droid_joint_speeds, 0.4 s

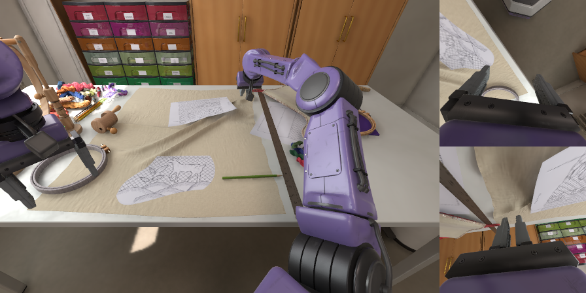R joints 143 46 -2 53 -32 -50 30, 605 -706 827, 49 -39 -78, 63 78 0, 16. L joints 148 -6 44 68 14 -102 75, 493 -24 899, 0 0 -100, 0 100 0, 94. Torso joints 463. Camera 110 -60 1190, 54 -55 -64, -71 -71 0

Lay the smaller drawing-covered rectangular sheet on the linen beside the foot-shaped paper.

[0.06, -0.01, -0.03, 0.06, -0.03, -0.01, 0.03, 0.83, 0.00, 0.00, 0.00, 0.01, 0.00, 0.00, 0.00, 0.00, 0.000]
